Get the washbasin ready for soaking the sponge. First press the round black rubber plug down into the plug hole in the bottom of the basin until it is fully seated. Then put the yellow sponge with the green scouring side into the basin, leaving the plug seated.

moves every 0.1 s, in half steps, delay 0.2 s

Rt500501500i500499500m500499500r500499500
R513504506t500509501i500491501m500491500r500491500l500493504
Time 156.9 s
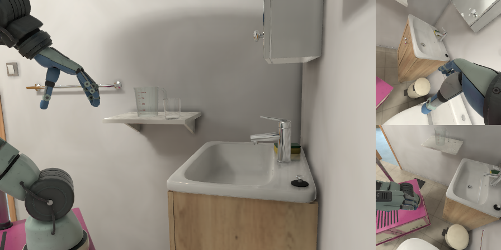C509 R439510405500600499588500548081t513490603i518589604m503590605r489590602l476588586e324497421

R538512514500504500500t500511501i500487501m500488500r500488500l500491504
R566520522500506498500t500515501i500486501m500488500r500488500l501491504
R583526528500508498500t500513500i500488500m500488500r500488500l501491503
R590528532500510498500t500512500i500489500m500488500r500488500l500490502
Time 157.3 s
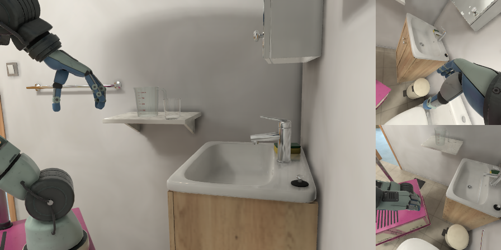C509 R447512407500600499589500546064t513501605i518576606m503579605r489579602l477579590e329494421

R592528534500512498500t500511500i500490500m500488500r500488500
R594528534500512498500t500506500i500498500m500499500r500494500l500493500
R594528532501512496500t501521496i500491498m500496499r500495500l500494500
R592530532501514496500t500501500i500498500m500498500
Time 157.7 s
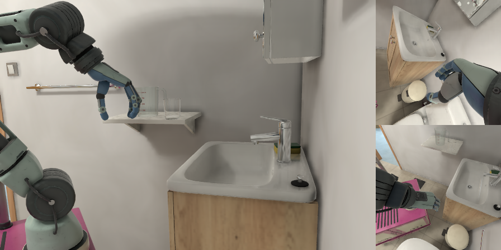C509 R468519414501600500592499539039t513514605i518565606m503566605r490565602l477569592e343484424

R592530532501514496500t501515496i500489498m500492499
R594528534501516496500t500493501i500501500m500497500
R592528532501516496500i500502500
R592528532501516496500i500505501
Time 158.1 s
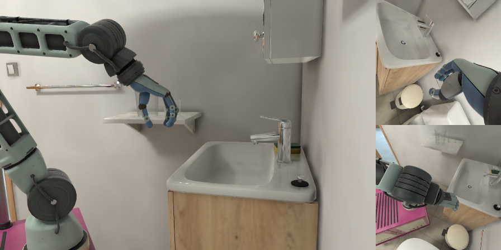C509 R489526421503600500596497528021t513525603i518557604m503561605r490563602l477565592e360474429

R592528532499516496500
R592528532499516496500
R592528534501516496500
R594528532501516496500
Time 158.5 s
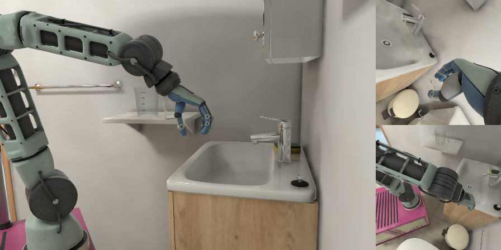C509 R510532428505600499598495517032t513517604i518562605m503562605r490563602l477564592e381468439

R594528532501516496500
R592528532501516496500
R592528532501516496500
R592526532501514496500
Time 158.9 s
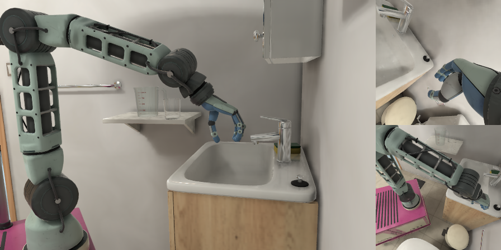C509 R531539435507600499600493505033t513517604i518562605m503562605r490563602l477564592e404465455

R594526532501514496500
R594528532500514498500
R592528532500512498500
R592526532499510496500
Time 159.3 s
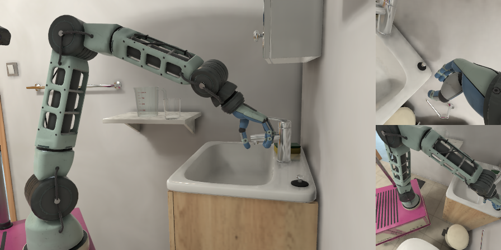C509 R552546442508600499599492494033t513517604i518562605m503562605r490563602l477564592e427470472

R588526531499510496500
R577522528500508498500
R558516521500504498500
R533506511500502498500
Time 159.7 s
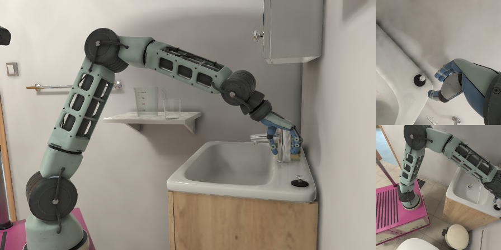C509 R572552449509600498599490487033t513517604i518562605m503562605r490563602l477564592e445479482

R511500506
hold
hold
hold
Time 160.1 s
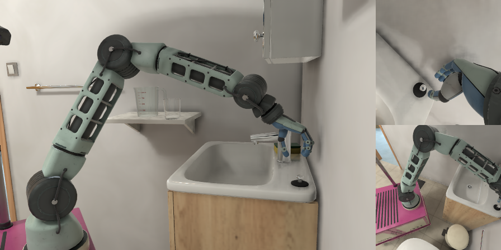C509 R577554450510599498599490486033t513517604i518562605m503562605r490563602l477564592e450481483

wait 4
R496494499
hold
R496494499
hold
hold
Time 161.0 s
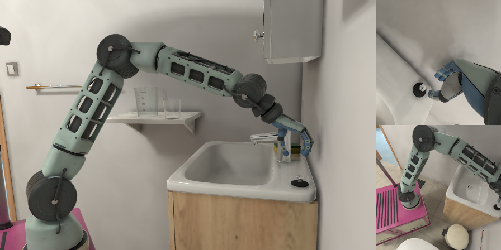C509 R576553450510599498598490486033t513517604i518562605m503562605r490563602l477564592e449481483

R496518501
R495540503
R504554503
R512556502e529516498
R512546500e526516500
R508532499e521512497
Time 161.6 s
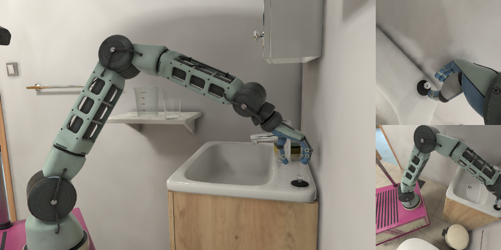C509 R577562451510599498599490486033t513517604i518562605m503562605r490563602l477564592e453483483

R504520501e513506494
R502516500e509504495
Re504502499
R498500500
